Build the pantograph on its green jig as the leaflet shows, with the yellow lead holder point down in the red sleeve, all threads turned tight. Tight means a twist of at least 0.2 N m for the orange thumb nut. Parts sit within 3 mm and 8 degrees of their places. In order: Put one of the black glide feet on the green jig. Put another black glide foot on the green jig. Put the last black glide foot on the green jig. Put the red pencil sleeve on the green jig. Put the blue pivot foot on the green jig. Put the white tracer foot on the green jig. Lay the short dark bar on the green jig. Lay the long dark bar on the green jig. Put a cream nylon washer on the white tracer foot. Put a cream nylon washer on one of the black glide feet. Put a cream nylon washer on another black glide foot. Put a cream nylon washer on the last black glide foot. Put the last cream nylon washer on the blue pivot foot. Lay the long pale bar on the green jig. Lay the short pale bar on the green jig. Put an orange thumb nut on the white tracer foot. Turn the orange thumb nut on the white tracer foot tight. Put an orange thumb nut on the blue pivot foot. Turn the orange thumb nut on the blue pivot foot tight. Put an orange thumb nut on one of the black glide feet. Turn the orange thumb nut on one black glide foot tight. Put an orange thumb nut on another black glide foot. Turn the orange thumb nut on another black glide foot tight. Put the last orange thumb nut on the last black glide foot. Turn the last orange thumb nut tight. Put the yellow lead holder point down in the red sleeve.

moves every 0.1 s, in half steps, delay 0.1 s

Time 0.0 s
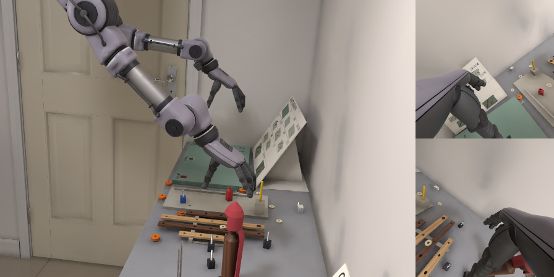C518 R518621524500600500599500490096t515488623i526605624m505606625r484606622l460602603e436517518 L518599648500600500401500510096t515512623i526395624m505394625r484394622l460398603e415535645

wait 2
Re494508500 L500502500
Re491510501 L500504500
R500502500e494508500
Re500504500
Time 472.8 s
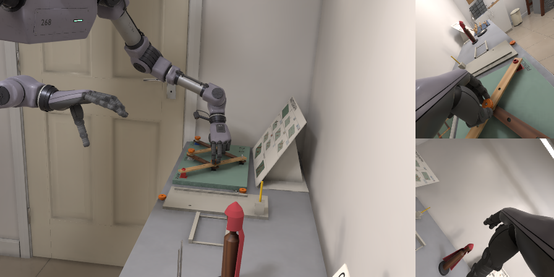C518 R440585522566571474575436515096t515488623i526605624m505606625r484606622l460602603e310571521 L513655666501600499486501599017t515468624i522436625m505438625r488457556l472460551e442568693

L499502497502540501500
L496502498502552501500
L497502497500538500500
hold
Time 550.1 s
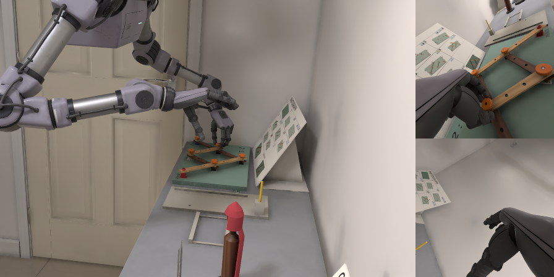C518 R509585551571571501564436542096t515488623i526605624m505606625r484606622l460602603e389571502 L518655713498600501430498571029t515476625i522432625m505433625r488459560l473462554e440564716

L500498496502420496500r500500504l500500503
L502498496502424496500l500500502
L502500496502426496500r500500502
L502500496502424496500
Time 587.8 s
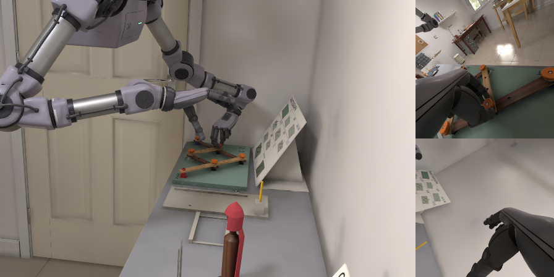C518 R509585551571571500564436542096t515488623i526605624m505606625r484606622l460602603e389571502 L519656713499600499566501575021t519471624i522434626m505437625r488457556l472460551e476573694

Lt498506500i501494500m500493500r500501503l500501503
Lt497506500i500495500m500492500r500502506l500501504
Lt497504500i500498500m500495500r500502508l500501504
Lt498500500i500501500m500499500r500502506l500501504
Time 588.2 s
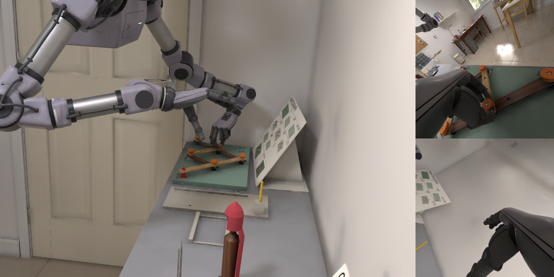C518 R509585551571571500564436542096t515488623i526605624m505606625r484606622l460602603e389571502 L518656713499600499566501575031t517476624i523429626m505431625r488458558l473461554e476573694

Lr500501504l500501504
L503492499r500500502
L504468495l500501502
L508446480499500497500r500500501
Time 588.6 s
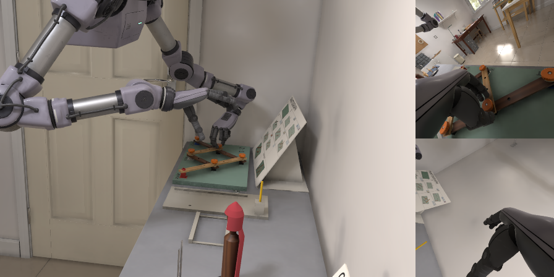C518 R509585551571571500564436542096t515488623i526605624m505606625r484606622l460602603e389571502 L519655713499600499566501575032t515476624i523430626m505430625r489460565l473462558e476573694

L523438444495498496500
L538442407492498493500
L551454380490496492500
L553466370490496492500
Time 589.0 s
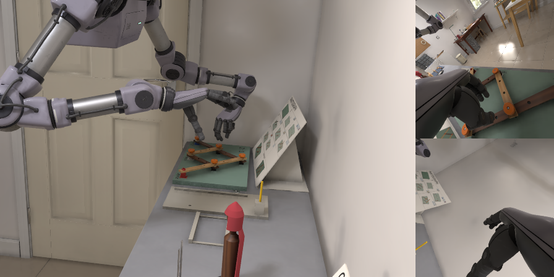C518 R509585551571571500564436542096t515488623i526605624m505606625r484606622l460602603e389571502 L523643702503600497566500576031t515476624i523430626m505430625r489460566l473463559e468575697

L555474369491496490500
L555480369489498489500
L557484366489498489500
L555490369491496490500
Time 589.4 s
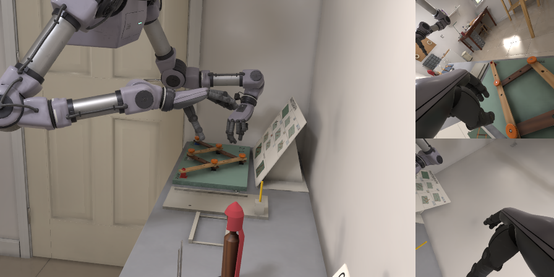C518 R509585551571571500564436542096t515488623i526605624m505606625r484606622l460602603e389571502 L535637675510599491564501577031t515476624i523430626m505430625r489460566l473463559e471580685

L552492377492496488500
L550496382491496490500
L545498395493498491500
L535502415495498491500
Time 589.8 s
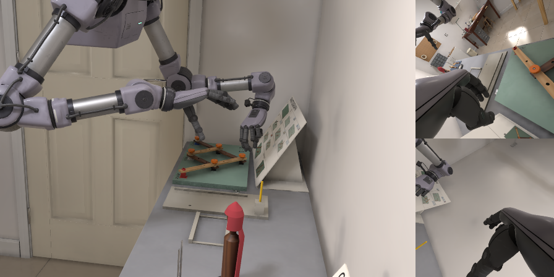C518 R509585551571571500564436542096t515488623i526605624m505606625r484606622l460602603e389571502 L547636648518597485562501579031t515476624i523430626m505430625r489460566l473463559e478583666

L526506437496498494500
L517510457497498497500
L512506477
hold
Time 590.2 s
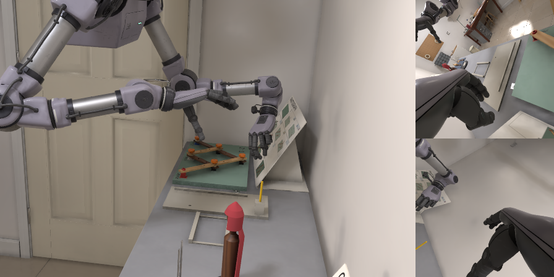C518 R509585551571571500564436542096t515488623i526605624m505606625r484606622l460602603e389571502 L553637634522596483561501579031t515476624i523430626m505430625r489460566l473463559e482582655

hold
hold
hold
hold
B497496500
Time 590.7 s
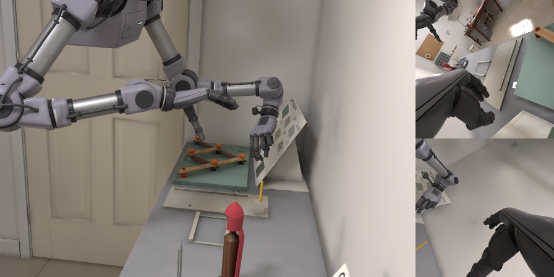C518 R509585551571571500564436542096t515488623i526605624m505606625r484606622l460602603e389571502 L554637633522596483561500579031t515476624i523430626m505430625r489460566l473463559e482582654

B490485500
B481472500
B474461500
L494502493 B471458500
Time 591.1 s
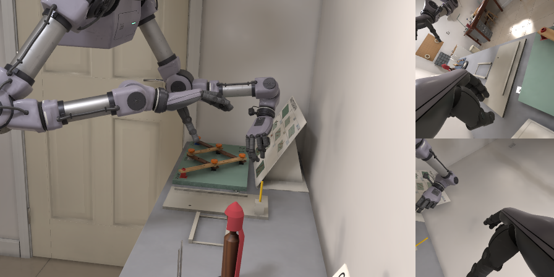C518 R504585544571571500564436541096t515488623i526605624m505606625r484606622l460602603e384571497 L548637626522596483561500579031t515476624i523430626m505430625r489460566l473463559e478582649

B474462500
B480471500
B490484500
hold
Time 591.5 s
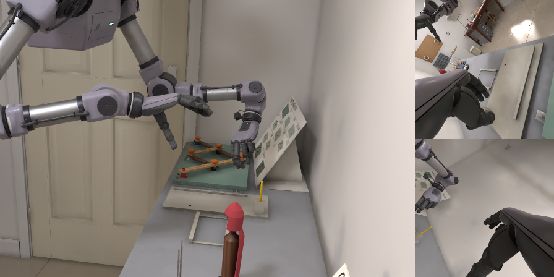C518 R491585530571571500564436542096t515488623i526605624m505606625r484606622l460602603e372571482 L536637611522596482561501579031t515476624i523430626m505430625r489460566l473463559e465582634

hold
hold
hold
hold
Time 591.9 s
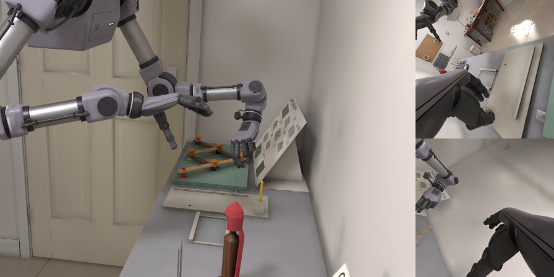C518 R492585530571571500564436542096t515488623i526605624m505606625r484606622l460602603e371571481 L537637612522596483561500579031t515476624i523430626m505430625r489460566l473463559e465582633

hold
L510484480499500497500
L520470456497498497500
L535470426496498494500
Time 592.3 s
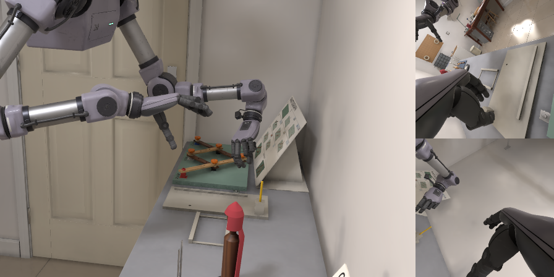C518 R492585530571571500564436541096t515488623i526605624m505606625r484606622l460602603e371571481 L538635609523596482561500580031t515476624i523430626m505430625r489460566l473463559e465582632

L542480407495498491500
L540492402495498491500
L534506417494498493500
L522522446496498494500
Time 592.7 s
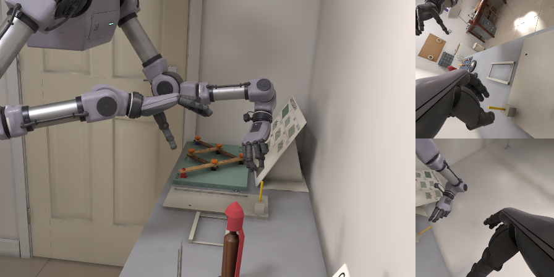C518 R492585530571571500564436542096t515488623i526605624m505606625r484606622l460602603e371571482 L546631591528594479559500580031t515476624i523430626m505430625r489460566l473463559e470579621

L511530474
L503524493
hold
hold
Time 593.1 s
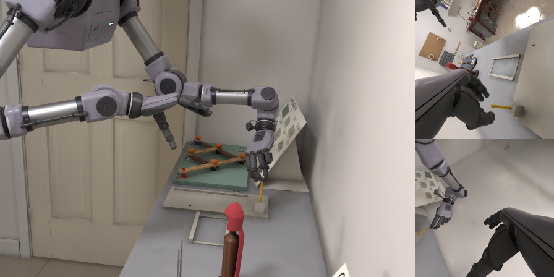C518 R492585530571571500564436542096t515488623i526605624m505606625r484606622l460602603e371571481 L549636585530593478559500581031t515476624i523430626m505430625r489460566l473463559e473576616

L498500499
hold
hold
hold
hold
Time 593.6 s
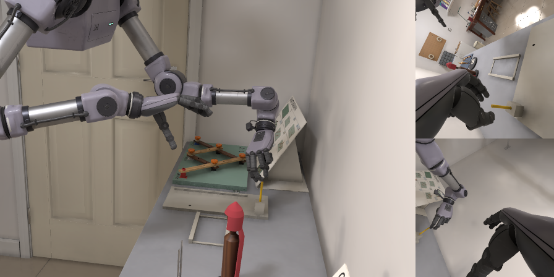C518 R492585530571571500564436542096t515488623i526605624m505606625r484606622l460602603e371571481 L549636585530593478559500581031t515476624i523430626m505430625r489460566l473463559e473576616

hold
L501522503t500497500i500504500m500504500
L501540503t500495500i499506500m500505500
L501542503m500505500
L502532501t500496500m500504500
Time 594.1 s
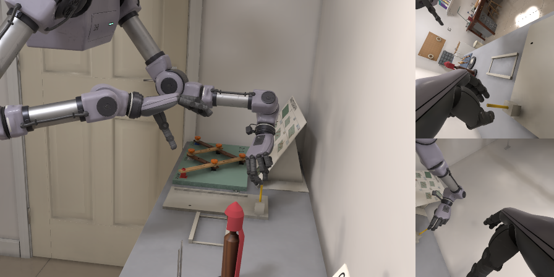C518 R492585530571571500564436542096t515488623i526605624m505606625r484606622l460602603e371571481 L549641586530593478559500581026t515474624i522433626m505433625r489460566l473463559e474575617

L500520500t500492498i500505498m500505498r500500499
Lt499500500i500501500m500501500r500500501
Lt500499500i500502500m500501500r500500501
Lt501492498i500504499m500504499r500500498l500499498
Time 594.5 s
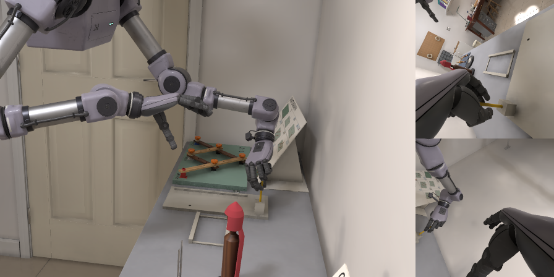C518 R492585530571571500564436542096t515488623i526605624m505606625r484606622l460602603e371571481 L549645586530593478559500581014t515467623i522438625m505438624r489460566l473463559e476574617

Lt500499500i500501500m500501500r500500499l500500501
Lt500498501i500503501m500504501r500499500l500500501
Lt499501502i500502501m500503501r500500501
Lt500498501i500505500m500504500r500500501
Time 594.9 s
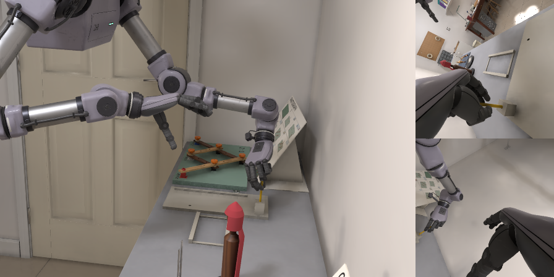C518 R492585530571571500564436542096t515488623i526605624m505606625r484606622l460602603e371571481 L549645586530593478559500581011t515466624i522439625m505440625r489460565l473463560e476574617

Lt500495500i499507500m500506500
Lt500494500
Lt500495500i499506500m500505500
Lt500498499i500503499m500501499
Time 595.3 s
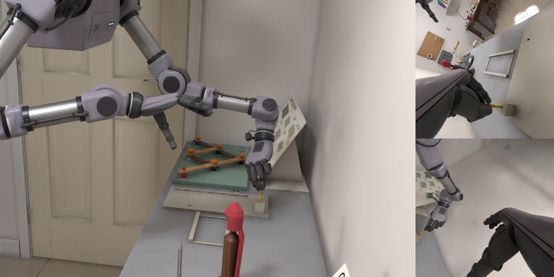C518 R492585530571571500564436542096t515488623i526605624m505606625r484606622l460602603e371571481 L549645586530593478559500581002t515463625i521446626m505446626r489460566l473462560e476574617

Lt501494497i500504498m500503498r500500499l500500499
Lt501489496i500506497m500505497r500500497l500500497
Lt502490497i500501499m500503498
Lt502489497m500505498r500500497
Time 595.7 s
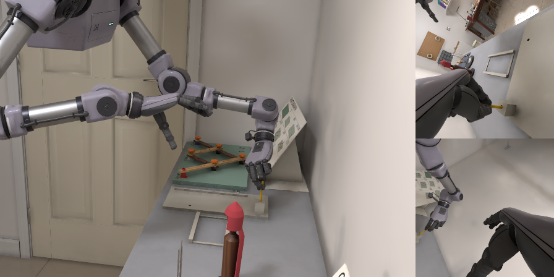C518 R492585530571571500564436542096t515488623i526605624m505606625r484606622l460602603e371571481 L549645586530593478559500581000t514462624i521451625m505447625r489460565l473462559e476574617

Lr500500497l500500498
Ll500500498
Lr500500497l500500498
L502496501r500499497l500500498
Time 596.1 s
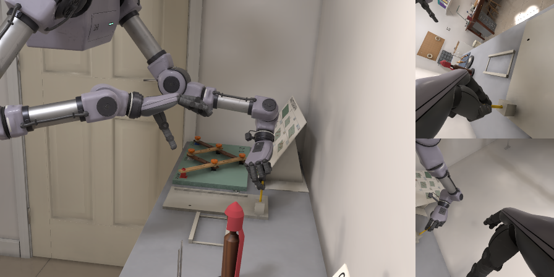C518 R492585530571571500564436542096t515488623i526605624m505606625r484606622l460602603e371571481 L549645586530593478559500581000t515461624i521451625m505447625r489460561l473462556e476574617

L502472501
L499446502r500499498l500499498
L484430513
L466430530501500503500t502488496i500500499m500506497r500499498l500499498
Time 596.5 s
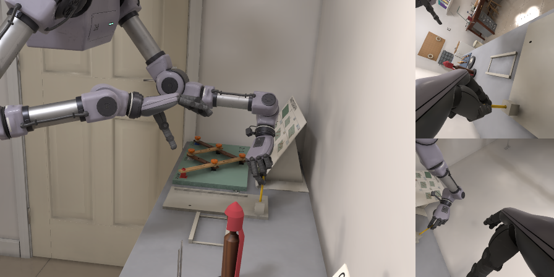C518 R492585530571571500564436542096t515488623i526605624m505606625r484606622l460602603e371571481 L549639586531593478559500581000t515461624i521451625m505447625r488459558l473462554e474575617

L444450553502500505500t502487496i500501499m500507497
L429474568r500499499l500499499
L418488579500500504500r500499499l500499499
L415492582500500506500m500507496
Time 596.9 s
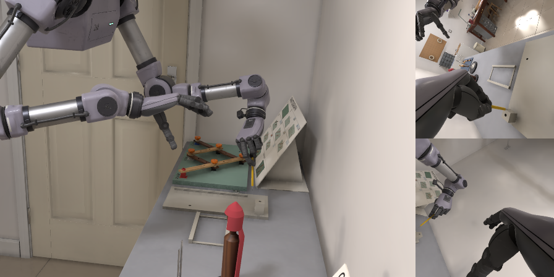C518 R492585530571571500564436542096t515488623i526605624m505606625r484606622l460602603e371571481 L538628595529593479558500581000t515460624i520453625m505447626r488458556l473461552e462583622

L418494579501502507500i500499500l500499499
L421496578502502505500
L418498579502500505500
L415498582500500506500
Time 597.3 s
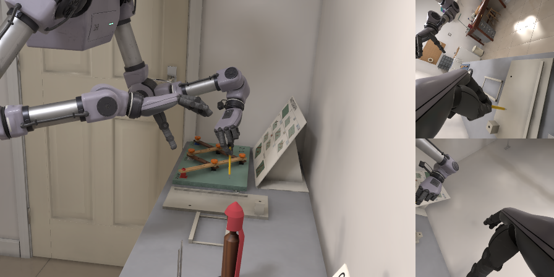C518 R492585530571571501564436542096t515488623i526605624m505606625r484606622l460602603e371571481 L521626612527594480559501581000t515460624i520453625m505447625r488457556l472460551e447589639

L416498580500500506500
L417500581
L418504579502502505500
L419504577
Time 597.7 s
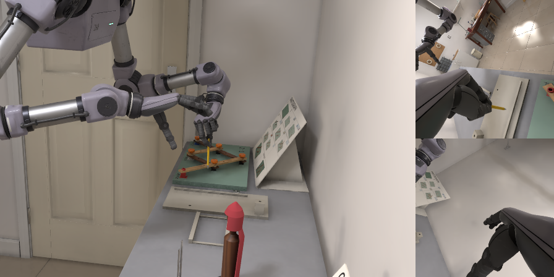C518 R492585530571571501564436542096t515488623i526605624m505606625r484606622l460602603e371571481 L503626628524595481558502581000t515460624i520453625m505447625r488457556l472460551e430586663

L428506570500500504500
L439510559
L461520538498500504500
L479528520
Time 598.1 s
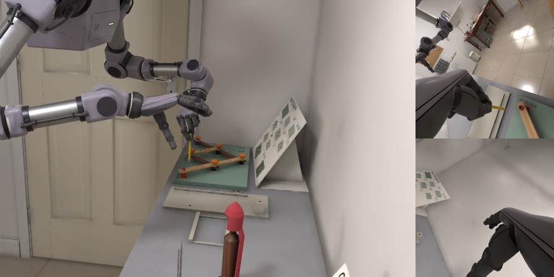C518 R492585530571571501564436542096t515488623i526605624m505606625r484606622l460602603e371571481 L488627643521596482559502581000t515460624i520452625m505447625r488457556l472460551e418571688

L493522506
Lt501487495
hold
hold
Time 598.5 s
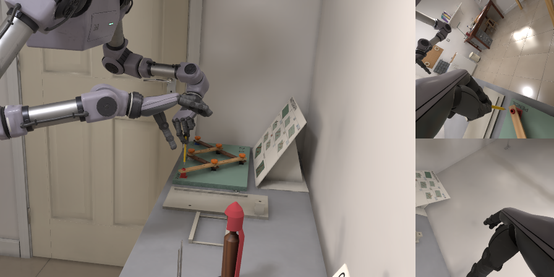C518 R492585530571571500564436542096t515488623i526605624m505606625r484606622l460602603e371571481 L485631645520596481559504581000t515460624i520452625m505447625r488457556l472460551e416569689

hold
hold
hold
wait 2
L498506499511500500500
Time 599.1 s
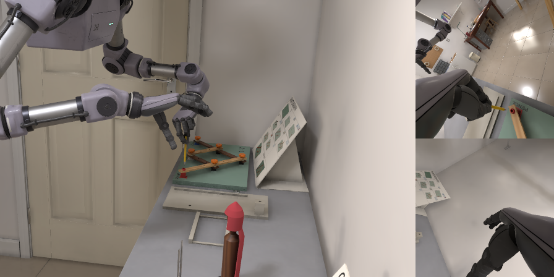C518 R492585530571571500564436542096t515488623i526605624m505606625r484606622l460602603e371571481 L485631645520596481559503581000t515460624i520452625m505447625r488457556l472460551e416569689

L496510500519500501500
L496508498
hold
L501500503502500501500
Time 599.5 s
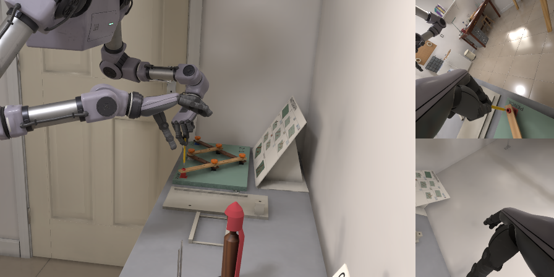C518 R492585530571571500564436542096t515488623i526605624m505606625r484606622l460602603e371571481 L484633645519598489559497581000t515460624i520452625m505447625r488457556l472460551e415573684

hold
hold
hold
hold
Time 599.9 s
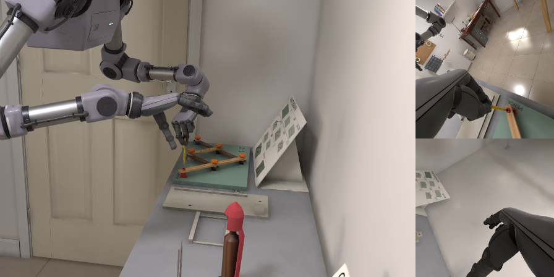C518 R492585530571571500564436542096t515488623i526605624m505606625r484606622l460602603e371571481 L484633646519598490559497581000t515460624i520452625m505447625r488457556l472460551e415574684

Lt500488496i500499500m500508496
hold
hold
L497502501
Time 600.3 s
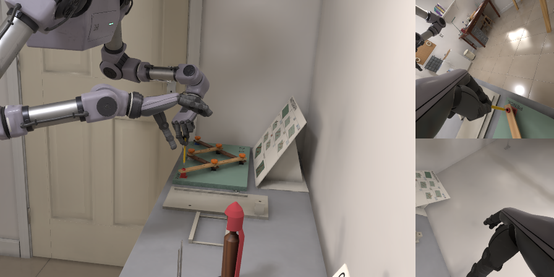C518 R492585530571571500564436542096t515488623i526605624m505606625r484606622l460602603e371571481 L484633646519598490559497581000t514460624i520453625m505447625r488457556l472460551e415574684

L497506501
L498510499
L498512499
L500512500
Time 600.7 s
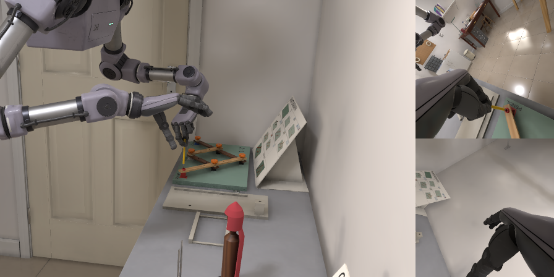C518 R492585530571571500564436542096t515488623i526605624m505606625r484606622l460602603e371571481 L484634646519598490559497581000t514460624i520453625m505447625r488457556l472460551e414574683

L500512500
L500512500
L501512498
L501512498
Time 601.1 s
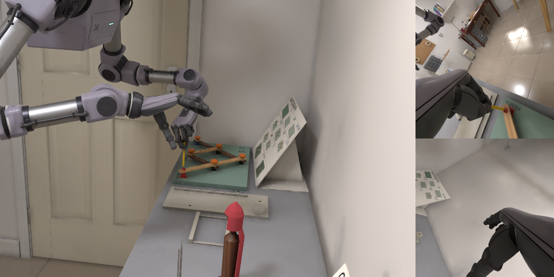C518 R492585530571571500564436542096t515488623i526605624m505606625r484606622l460602603e371571481 L484637646519598490559497581000t514460624i520453625m505447625r488457556l472460551e414576681

L501512498
L500510500
L500510500
L501510498t501487495i500498500
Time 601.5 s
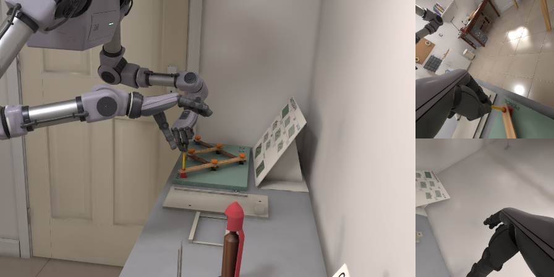C518 R492585530571571500564436542096t515488623i526605624m505606625r484606622l460602603e371571481 L484639645519598490559497581000t514460624i520453625m505447625r488457556l472460551e414577679

L501512498
L500512500
L500512500
L500512500
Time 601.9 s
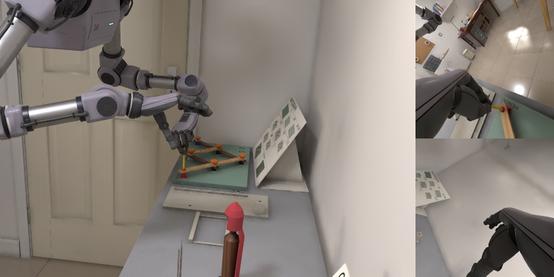C518 R492585530571571500564436542096t515488623i526605624m505606625r484606622l460602603e371571481 L484642645519598490559497581000t514460624i520452625m505447625r488457556l472460551e414579677

L500512500
L500512500
L500512500
L500510500
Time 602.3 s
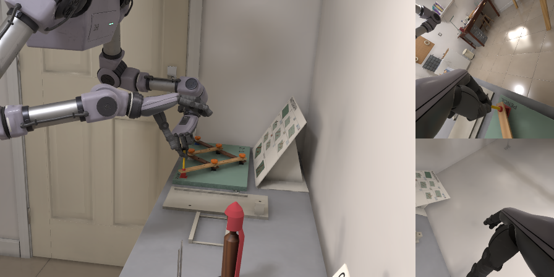C518 R492585530571571500564436542096t515488623i526605624m505606625r484606622l460602603e371571481 L484644645519598490559497581000t514460624i520452625m505447625r488457556l472460551e414580675

hold
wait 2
Lt501491497i500499500m500506497
Lt500498499m500501499
Lt500501500m500499500
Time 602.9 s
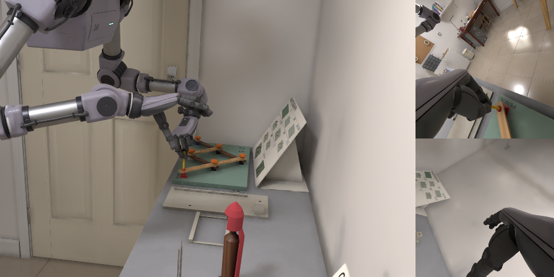C518 R492585530571571500564436542096t515488623i526605624m505606625r484606622l460602603e371571481 L484645645519598490559497581000t514460624i520452625m505447625r488457556l472460551e415580674

hold
Lt501500500i500497501m500499500
Li500496502m500499500
Lt501502500i501492502m500496500
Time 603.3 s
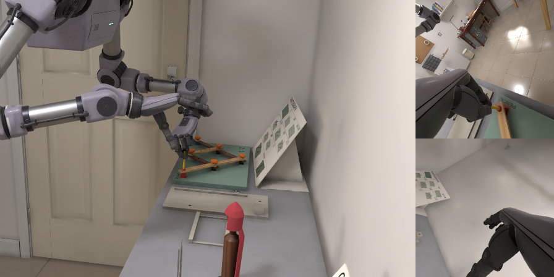C518 R492585530571571500564436542096t515488623i526605624m505606625r484606622l460602603e371571481 L484645645519598490559497581000t514463625i520454624m505445625r488457556l472460551e414580674

Lt501506499i501488501m500492499r500502504l500501503
Lt501508500i502482501m500490499r500501505l500501504
Lt500506500i502484499r500501505l500501505
Lt500502500i501493499m500498500r500501506l500501505
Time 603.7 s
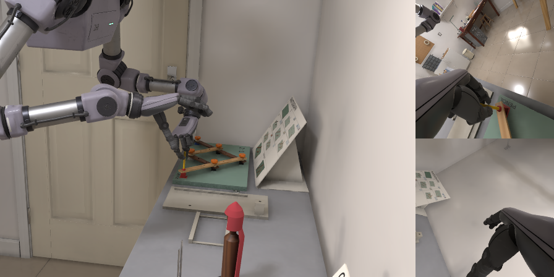C518 R492585530571571500564436542096t515488623i526605624m505606625r484606622l460602603e371571481 L484645645519598490559497581013t515467624i521442626m505438625r488459559l472461553e414580674

Li500500499m500502501r500501505l500501504
Li500503501r500501504l500501503
Ll500501502
L500494500
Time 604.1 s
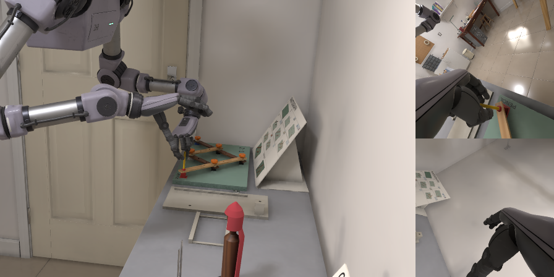C518 R492585530571571500564436542096t515488623i526605624m505606625r484606622l460602603e371571481 L484645645519598490559497581019t515470624i522436625m505436625r489460565l473462558e414580674

L500474500r500500501
L502452501
L501432503
L500424500
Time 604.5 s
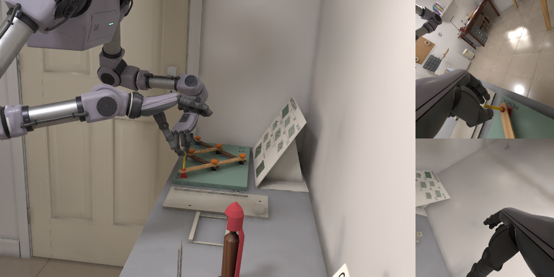C518 R492585530571571500564436542096t515488623i526605624m505606625r484606622l460602603e371571481 L484640645519598490559497581018t515470624i522437626m505436626r489460566l473463559e414578678

L500428500
L500438500
L500452500
L500464500
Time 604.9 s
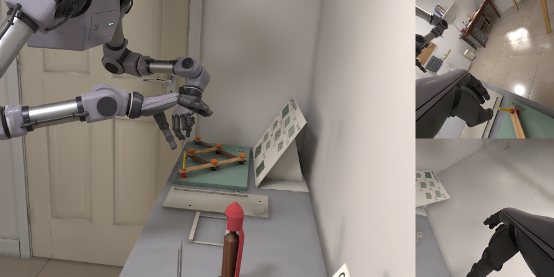C518 R492585530571571500564436542096t515488623i526605624m505606625r484606622l460602603e371571481 L484625645519598490559496581018t515470624i522437626m505436626r489460566l473463559e416568690

L501480498
hold
hold
hold
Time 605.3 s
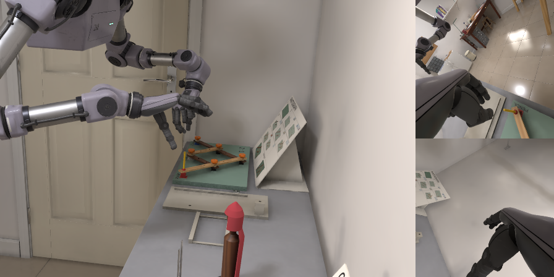C518 R492585530571571500564436542096t515488623i526605624m505606625r484606622l460602603e371571481 L484620645519598490559497581018t515470624i522437626m505436626r489460566l473463559e417563695

hold
hold
hold
hold
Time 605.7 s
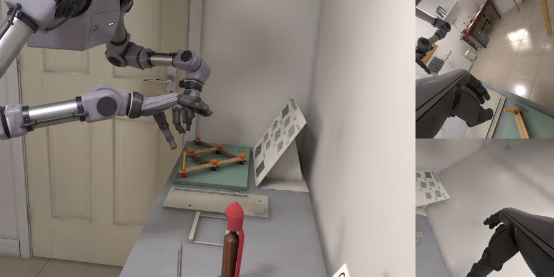C518 R492585530571571500564436542096t515488623i526605624m505606625r484606622l460602603e371571481 L484620645519598490559497581018t515470624i522437626m505436626r489460566l473463559e417564695

hold
hold
hold
